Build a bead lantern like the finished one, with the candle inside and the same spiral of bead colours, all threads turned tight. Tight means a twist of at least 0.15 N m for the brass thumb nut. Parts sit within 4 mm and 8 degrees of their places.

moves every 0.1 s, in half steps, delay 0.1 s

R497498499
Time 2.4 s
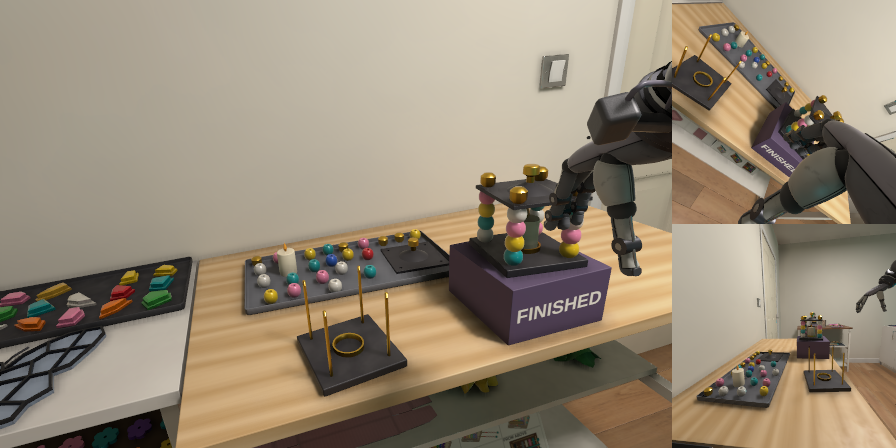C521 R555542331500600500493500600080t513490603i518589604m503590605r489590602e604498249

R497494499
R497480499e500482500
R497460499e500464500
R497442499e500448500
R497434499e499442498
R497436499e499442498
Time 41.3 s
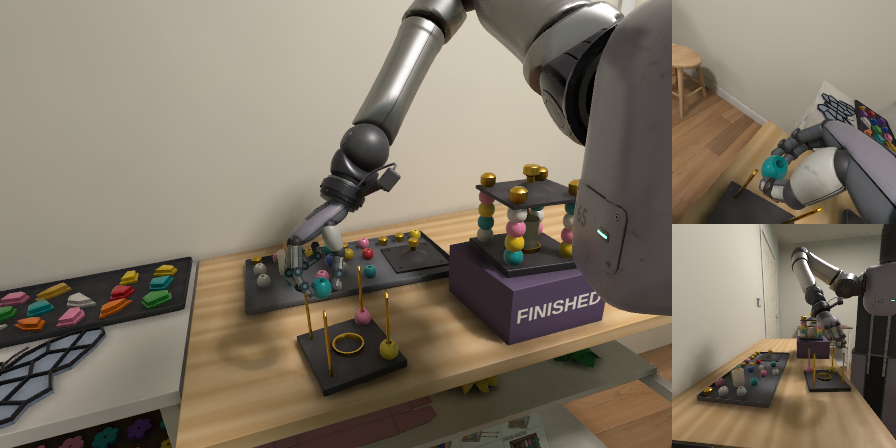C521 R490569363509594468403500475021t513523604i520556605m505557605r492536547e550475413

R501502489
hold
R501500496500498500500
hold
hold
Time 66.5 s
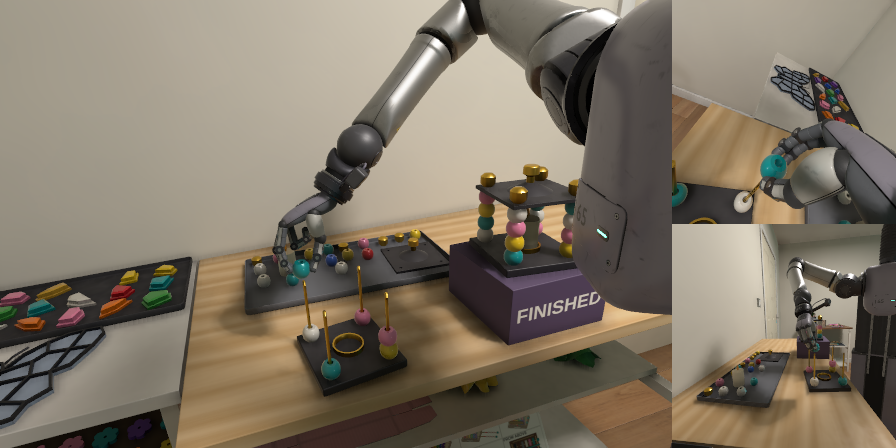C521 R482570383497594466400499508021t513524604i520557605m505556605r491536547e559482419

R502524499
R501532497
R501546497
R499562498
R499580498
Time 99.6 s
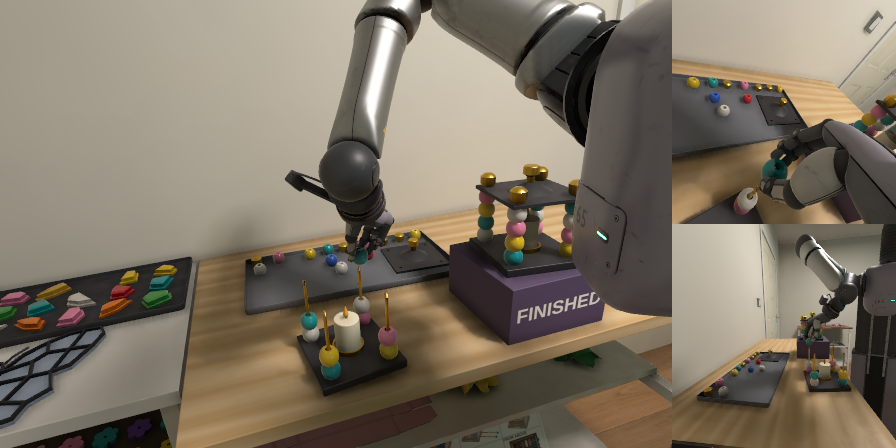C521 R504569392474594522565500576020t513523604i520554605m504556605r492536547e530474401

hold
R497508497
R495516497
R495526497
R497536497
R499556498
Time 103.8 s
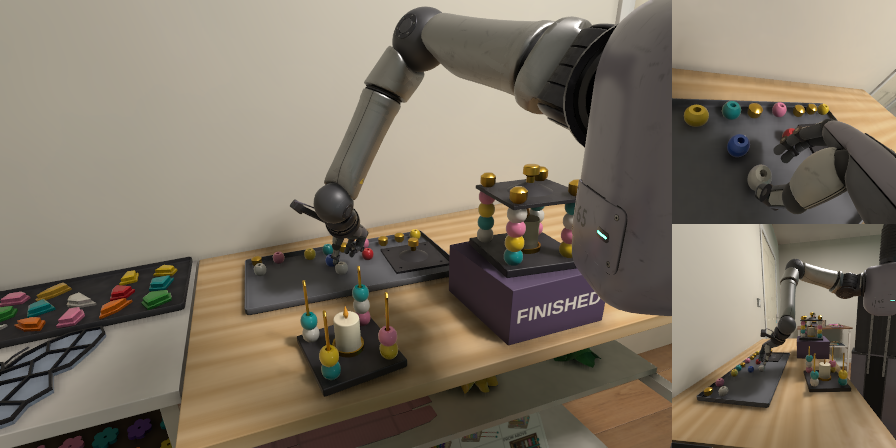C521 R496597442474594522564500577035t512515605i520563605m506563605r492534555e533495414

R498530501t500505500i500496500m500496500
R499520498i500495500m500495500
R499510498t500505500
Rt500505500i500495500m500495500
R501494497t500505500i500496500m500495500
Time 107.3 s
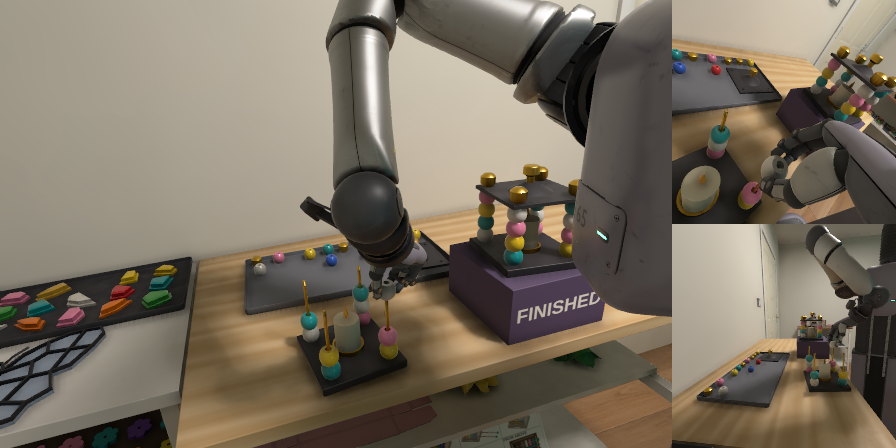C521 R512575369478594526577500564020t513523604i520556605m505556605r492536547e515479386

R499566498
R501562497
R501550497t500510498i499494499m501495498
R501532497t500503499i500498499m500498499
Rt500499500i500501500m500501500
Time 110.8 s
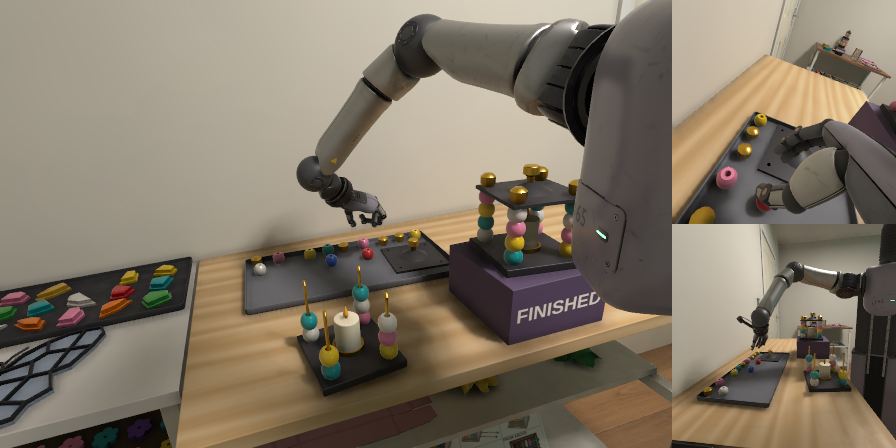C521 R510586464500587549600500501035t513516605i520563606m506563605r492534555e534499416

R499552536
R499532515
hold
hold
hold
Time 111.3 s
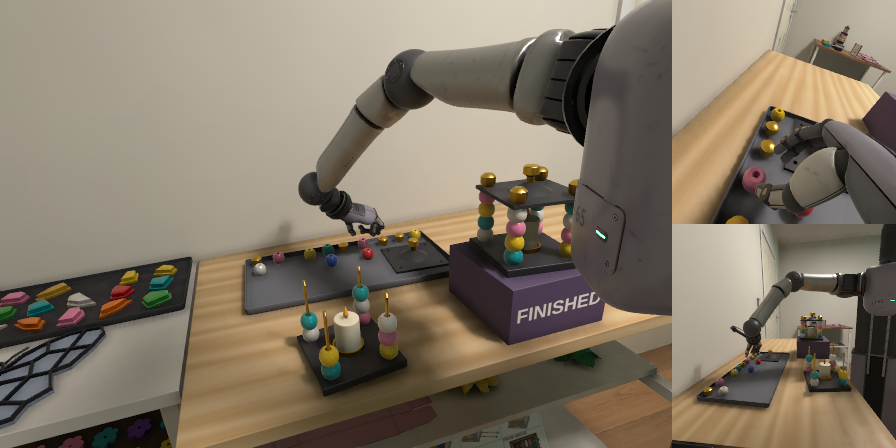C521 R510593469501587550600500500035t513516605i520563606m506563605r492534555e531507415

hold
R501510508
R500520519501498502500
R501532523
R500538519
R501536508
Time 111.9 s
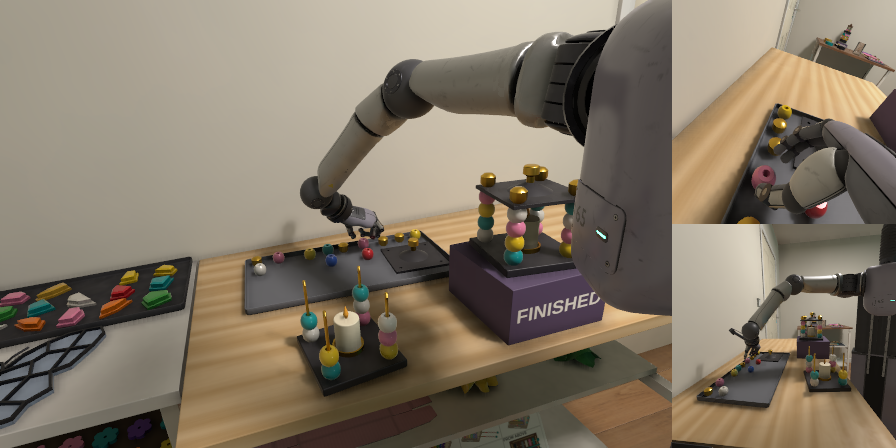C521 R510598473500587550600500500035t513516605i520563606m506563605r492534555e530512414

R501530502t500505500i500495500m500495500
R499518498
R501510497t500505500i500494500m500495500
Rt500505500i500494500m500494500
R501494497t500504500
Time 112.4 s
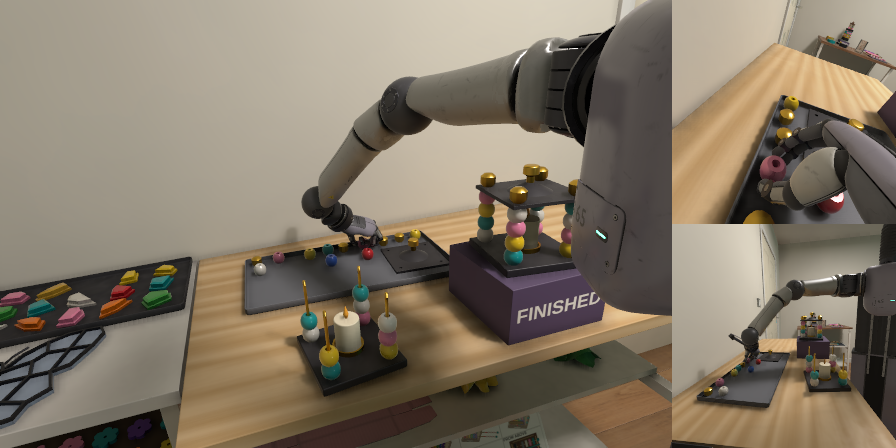C521 R510602473499586550600500500024t513520605i520557606m506557606r492534555e529517413

R501468497t500503499i500498499m500499499
R500440494t500509497i500497498m500497498r500500499
R498410475500496500500t501515496i499495498m499495497r500500497
R494392449500492500500i499494498
R491392421500484500500i499493499m500493498
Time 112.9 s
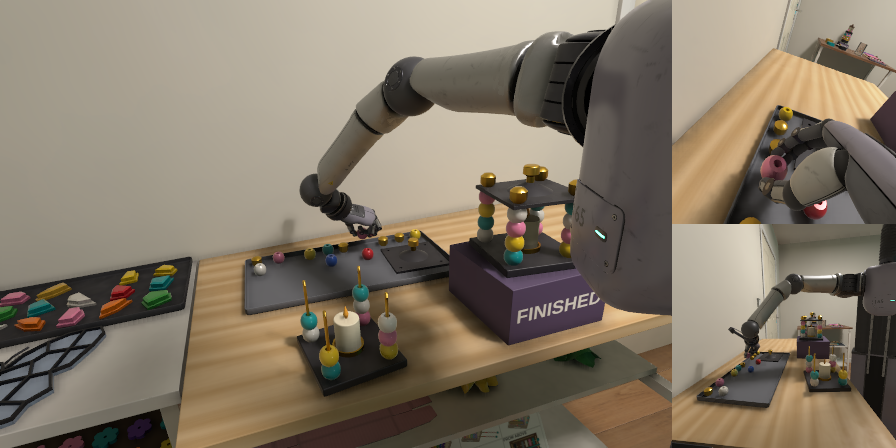C521 R509590470498587550600501502021t513523604i520556605m505557605r492534553e532505416

R488402399500476500500m500493498r500500498
R484418383500468500500r500500498
R483430373499464498500r500500498
R483444367499460498500
R484452362499456498500r500500498
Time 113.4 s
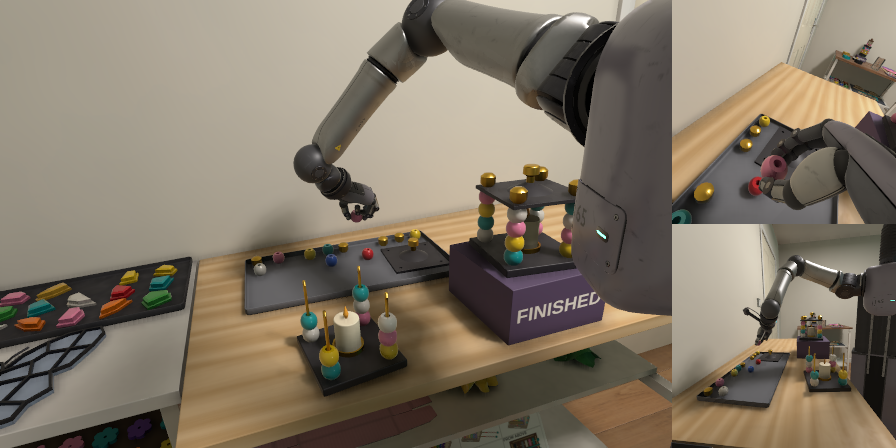C521 R505575450489587549598501521021t513522604i520556605m505556605r492534550e539488415

R481460361500454500500
R481466361500454500500
R481472359500454500500r500501499
R481476359500452500500
R480482357499452498500
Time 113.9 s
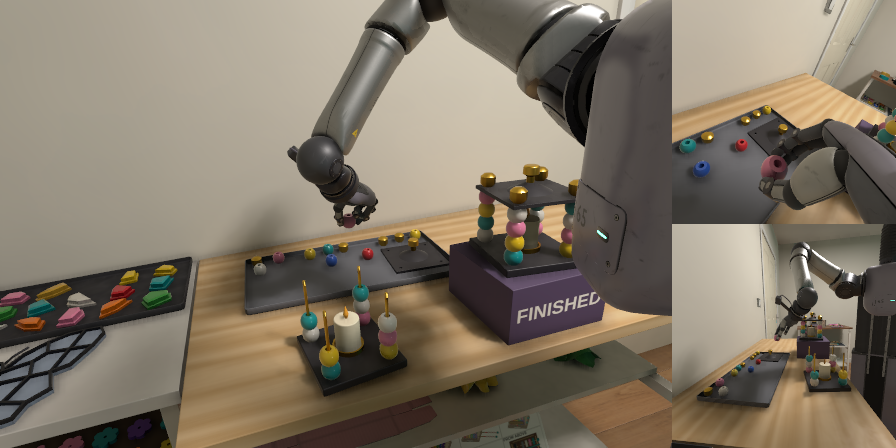C521 R501567422474586543586500551021t513522604i520556605m505556605r492534548e538476408

R480486357499452498500
R480490357497456499500r500501499
R480492357498458501500
R480496357498460501500
R480502357500462500500
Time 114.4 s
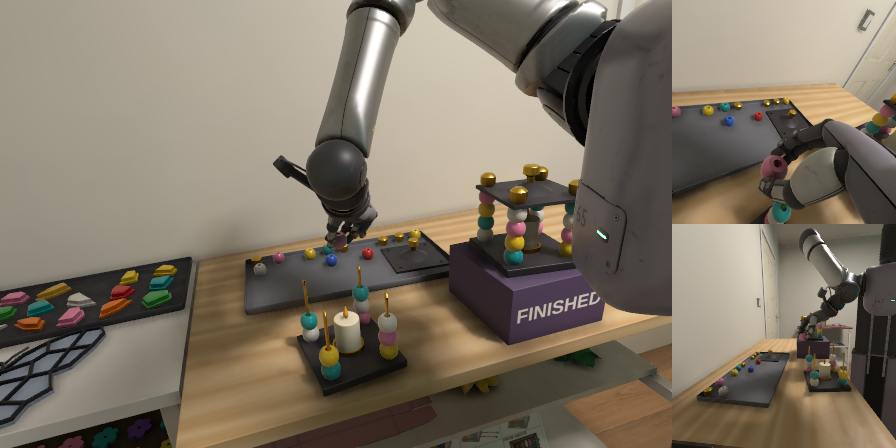C521 R496565390461587532563500578021t513522604i520556605m505556605r492536547e525471393

R480508357500468500500
R479514361500476500500
R484522381497486499500
R486528408
R494522443
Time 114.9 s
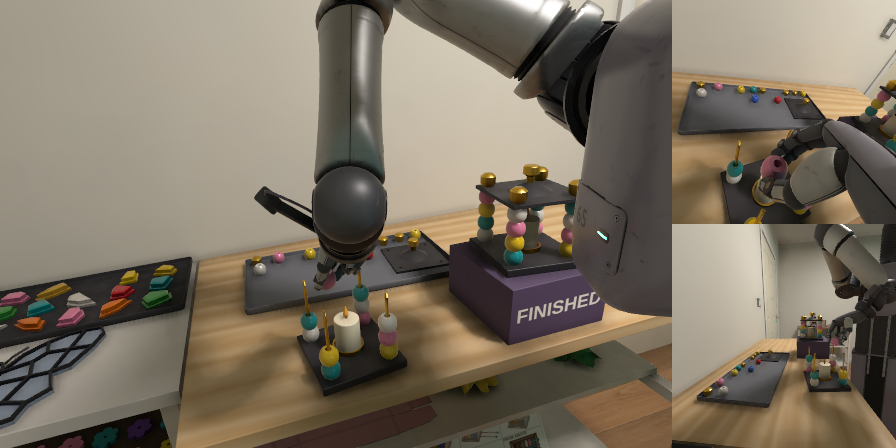C521 R491568364457587525550500587021t513522604i520556605m505556605r492536547e513475376

hold
hold
hold
hold
R498506501
R496512501
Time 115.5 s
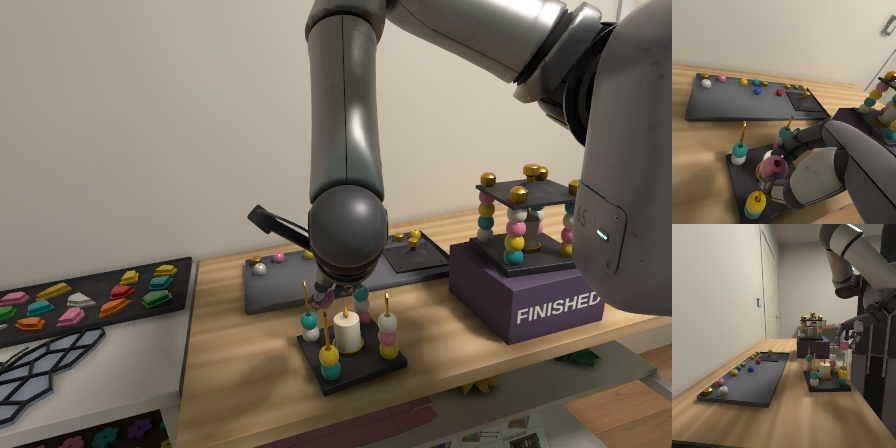C521 R491570361457587524550501587021t513522604i520556605m505556605r492536547e511477373

R496520501
R498524501
R502532499
R502540499
R502556499
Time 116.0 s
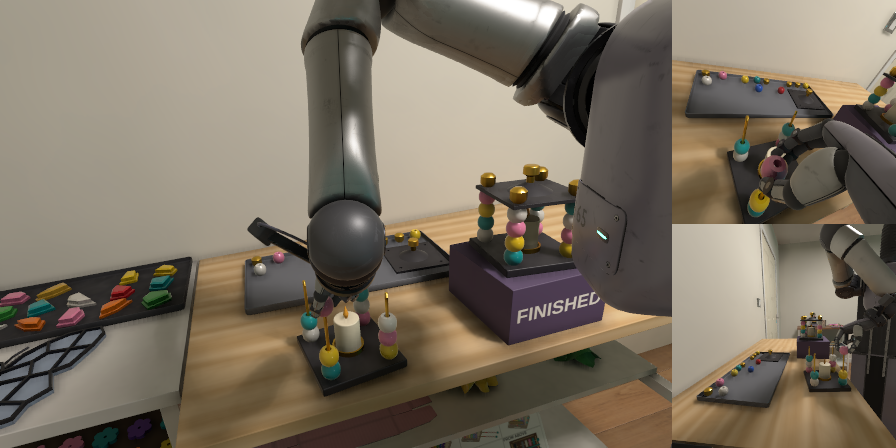C521 R490574361457587524550501587021t513522604i520556605m505556605r492536547e508481372

R499566498
R501564497
R501552497t500510497i499495498m500495498
R502532499t500503499i500498499m500498499
R500516500t500499500i500501500m500501500
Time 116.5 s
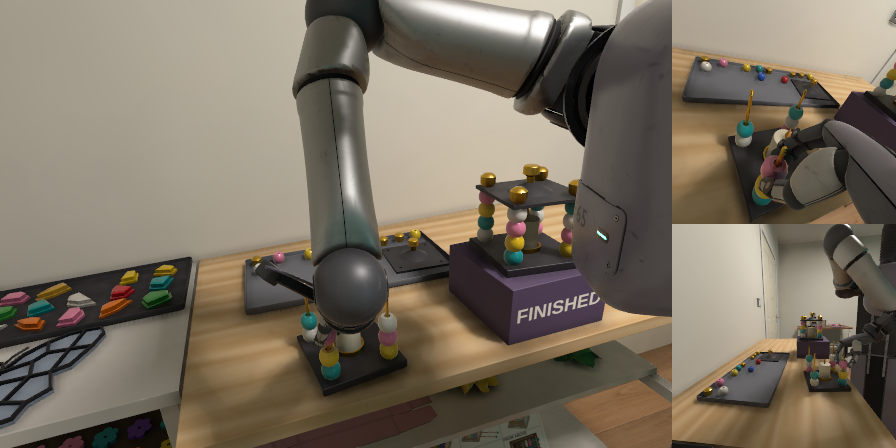C521 R490586361457587525550500587021t513522604i520556605m505556605r492536547e504489369

Rt500498500i500502500m500502500
R501502497t500497500i500504500m500504500
R501500497t500496500i500505500m500504500
Rt500496500i500505500m500504500r500499504
Rm500503500
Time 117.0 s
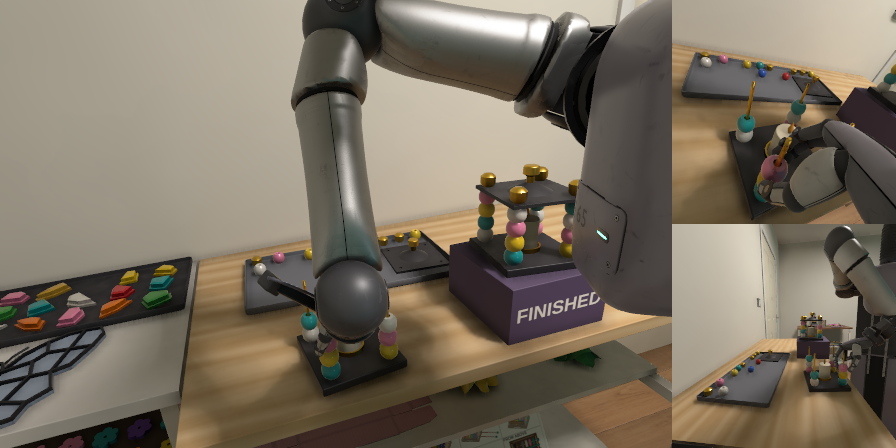C521 R490588361457587524550501587030t512518604i520561605m505561605r492536547e504490368

Rr500499505
R502484499r500499505
R502460499
R497432505
R492410515
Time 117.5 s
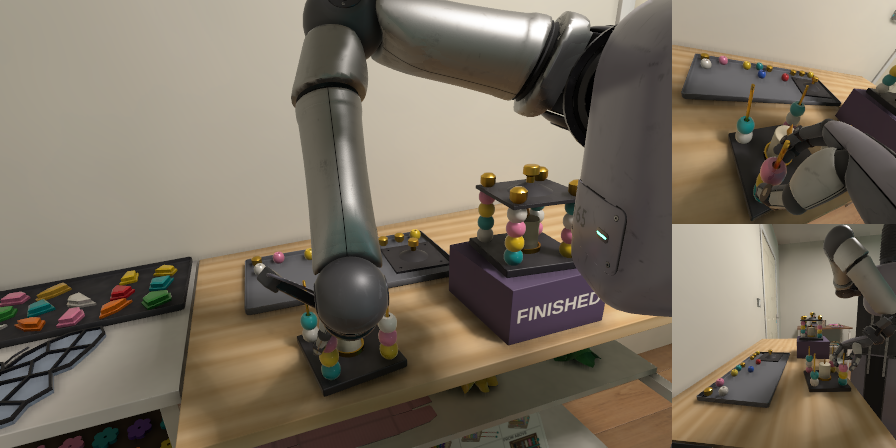C521 R490586361457587524550501587034t512516604i520563605m505563605r492534554e504488369

R480410540500494500500
R465432573499486498500
R456458597498476494500
R455478607497466491500
R459490604496460489500
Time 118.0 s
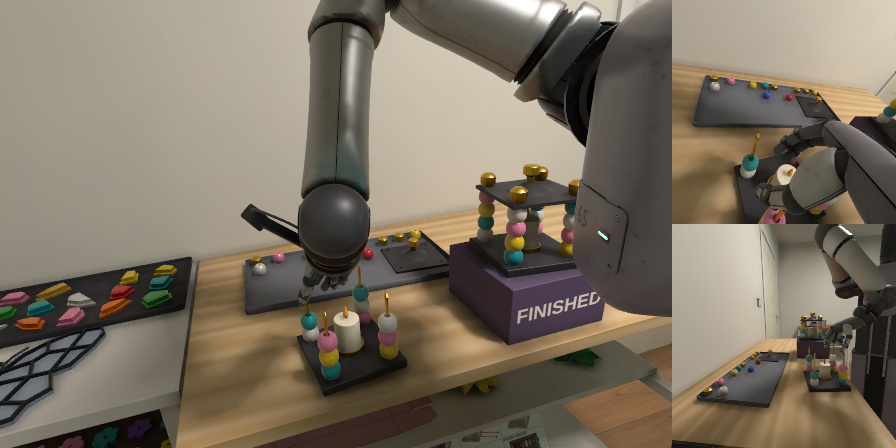C521 R486571371456588521544501590034t512516604i520563605m505563605r492534555e514476379

R464494596496456489500e557488578
R468498588498454488500e557492572
R473498585500454487500
R476500582500454487500
R480502578500454487500
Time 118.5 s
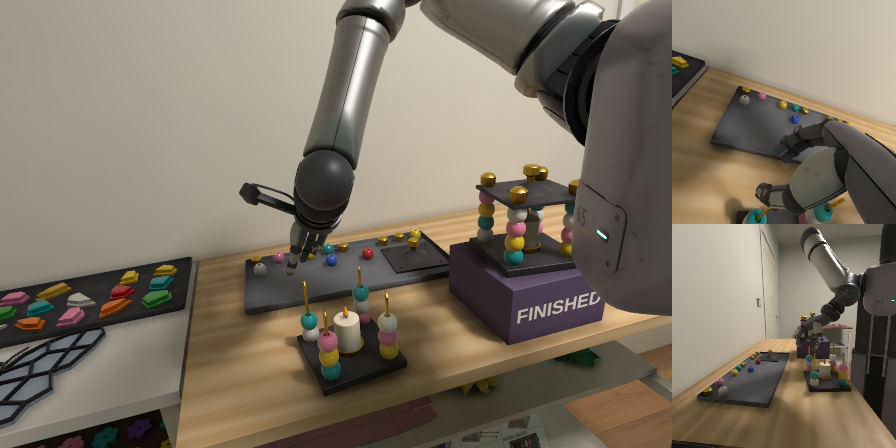C521 R478570392461592505513500599034t512516604i520563605m505563605r492534555e528472397

R481502576500454487500
R484504573502454487500
R485504570504454486500
R485504570504454486500
R488506571504454486500
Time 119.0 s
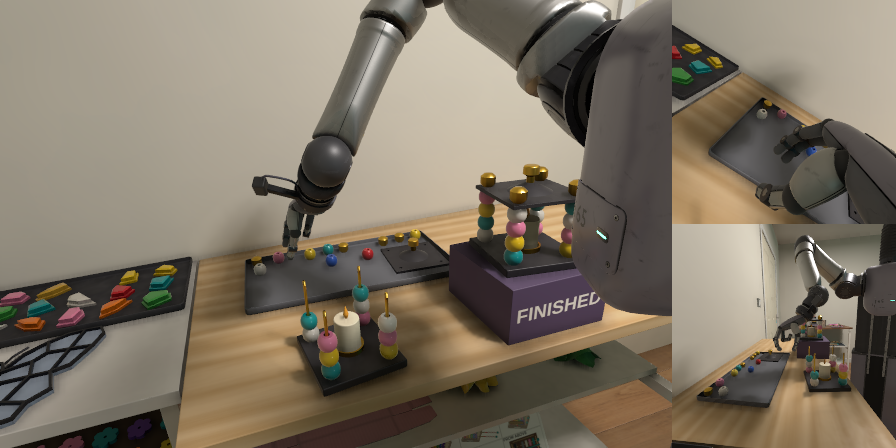C521 R474571407470595494480500598034t512516604i520563605m505563605r492534555e537472405

R490506571504454488500
R492508570506454487500
R494508570507454489500
R494508571509454489500
R497510573509452489500
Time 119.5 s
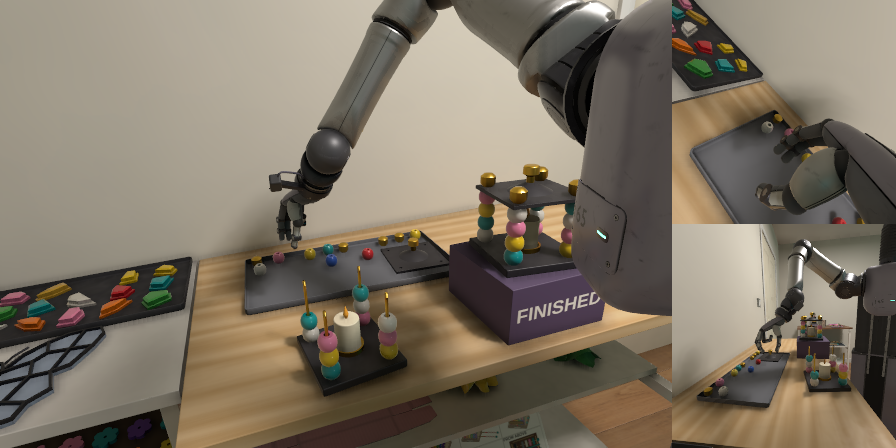C521 R472573422482598489450500586034t512516604i520563605m505563605r492534555e540473407

R499510574509454489500
R499512574510454491500
R502514575510454491500
R503518579512454492500
R507522584512454492500
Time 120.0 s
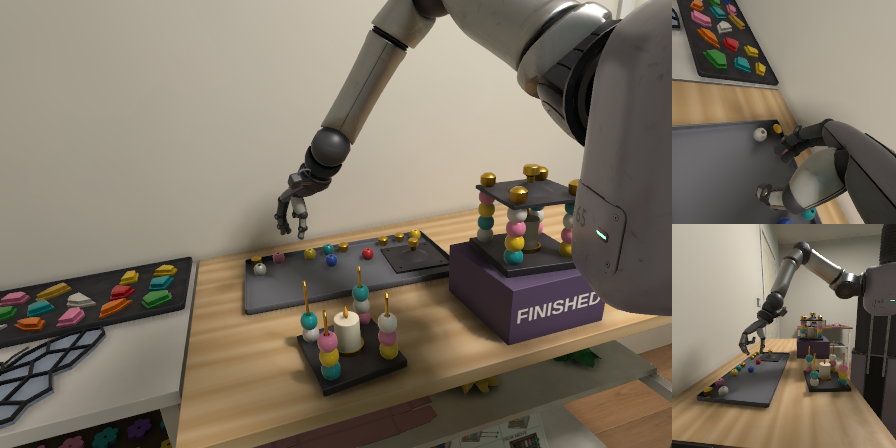C521 R472576437493599491424500565034t512516604i520563605m505563605r492534555e539477409

R508526588512454492500
R512536595511456494500
R516548600511460494500
R518556593509470497500
R518560572e494588525
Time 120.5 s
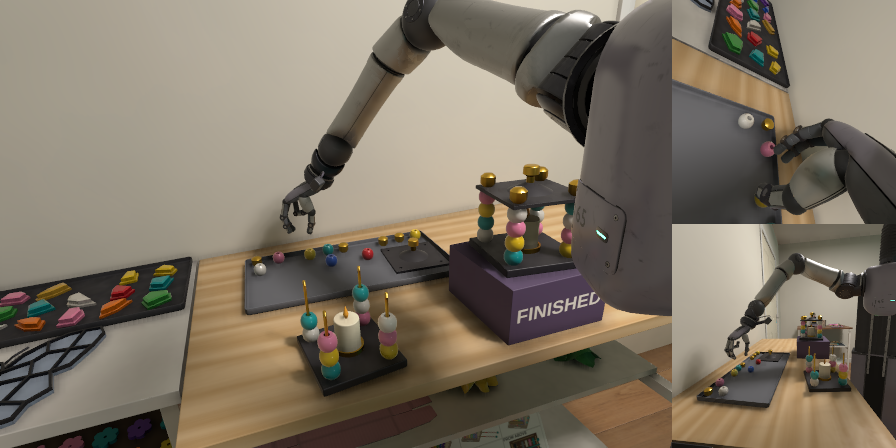C521 R474583457500600497408501539034t512516604i520563605m505563605r492534555e539491416

R513550544e494566515
R506530519e496540508
hold
hold
hold
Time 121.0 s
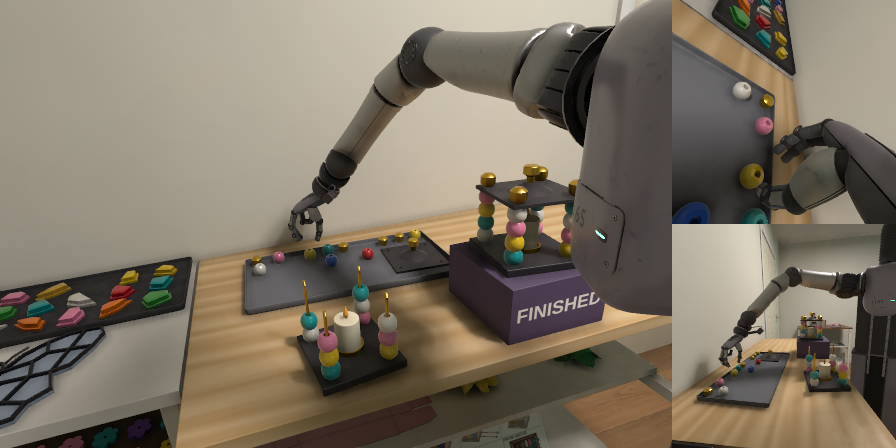C521 R476591465500600499406500534034t512516604i520563605m505563605r492534555e538500418

hold
R499514498
R499530496
R499542498
R499544498
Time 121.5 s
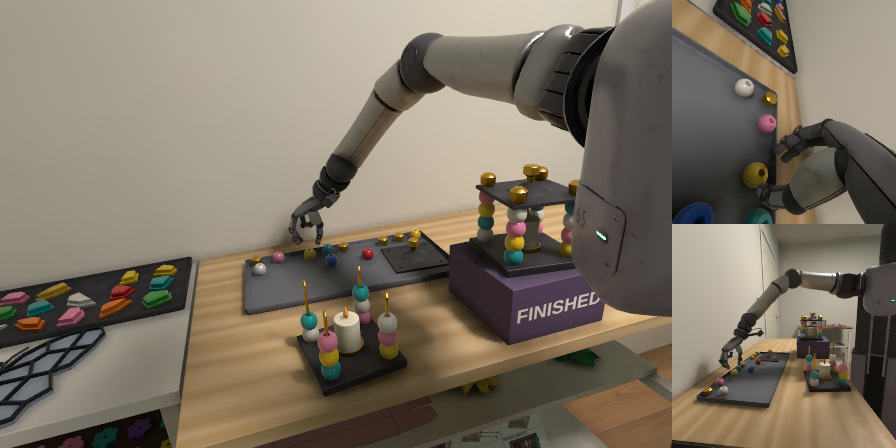C521 R476595465500600499406500534034t512516604i520563605m505563605r492534555e538503418

R501538497
R501530497503500501500t500504500i500496500m500496500
R501518497t500505500m500495500
R501510497i500495500
R499502498500500500500t500504500i500495500m500495500
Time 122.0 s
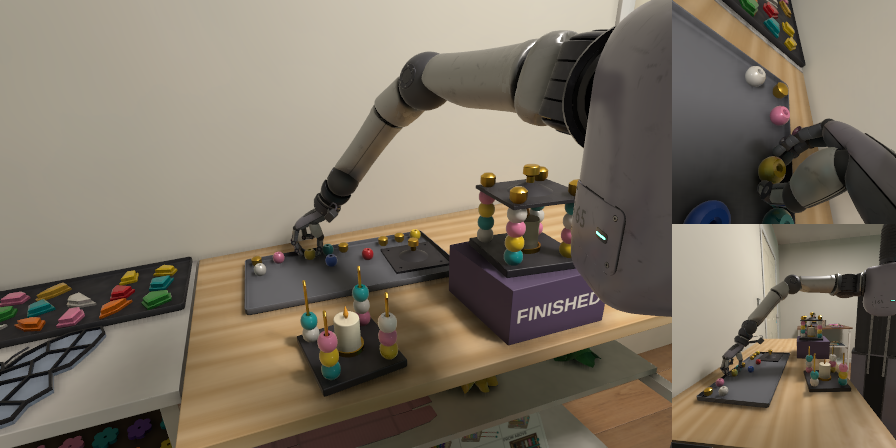C521 R476601465500600500406500534026t513520604i520559605m505559605r492534555e538509419

R501494497t500503500i500496500m500495500
R501472497t500499500i500498500m500498500
R500446494t500505499m500499499
R499416479t501511497i499497499m500497498r500500498
R502396461t501515496i499495498m500496498
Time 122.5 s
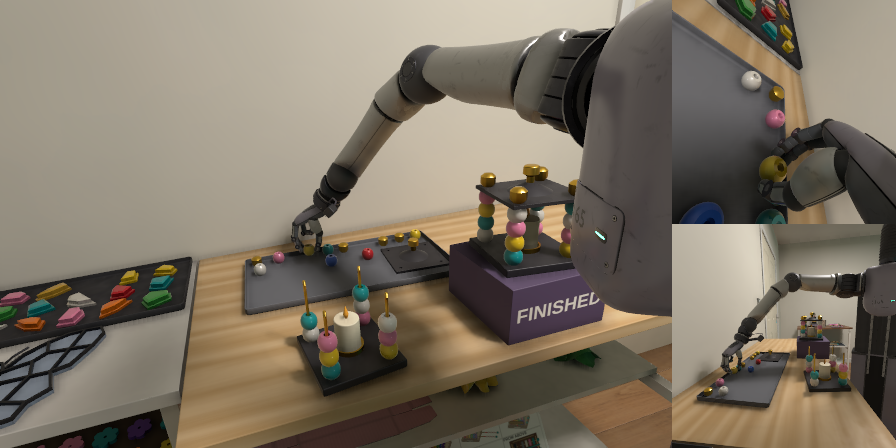C521 R476595464500600500406500534022t513522604i520557605m505556605r492534555e538502419

R506392437t501513497i499494498m500495498r500500497
R510400417i499492498m500494498
R512414397r500500498
R511428387t501512497r500500498
R510440379r500500498
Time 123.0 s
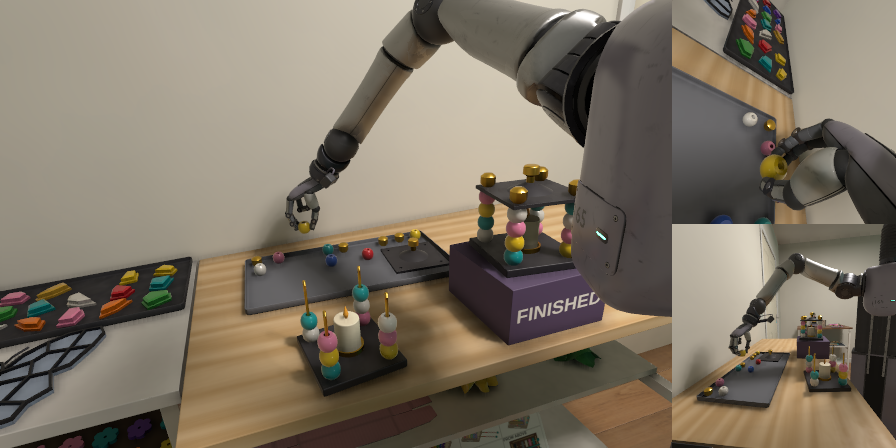C521 R477576447499600500406499534021t513523604i520556605m505556605r492534551e544480414

R511452374
R512460370r500500498
R511468368
R510474366e511458471
R510480364r500501499e506468475
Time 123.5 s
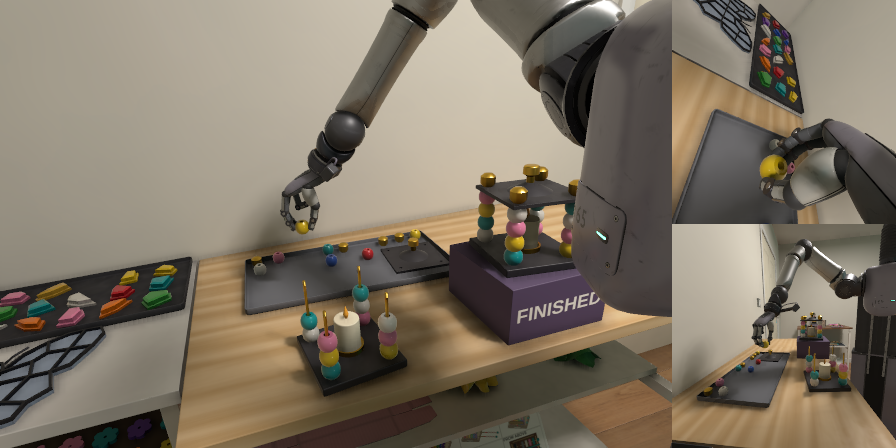C521 R479569424500600500406500534021t513523604i520556605m505556605r492534549e547469407

R512486363e501476478
R512490363e491482478
R510496366e480488479
R510502370r500501499
R508512390
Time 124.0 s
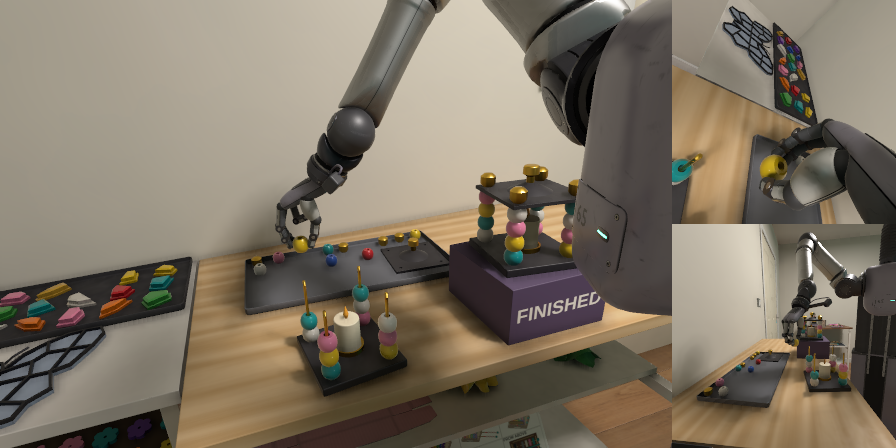C521 R481567394500600500406500534021t513523604i520556605m505556605r492535548e546463402

R507518413
R504516448
R502510474
Rt501511497i499494499m500496499r499501500
Rt501508498i500495499m500497499
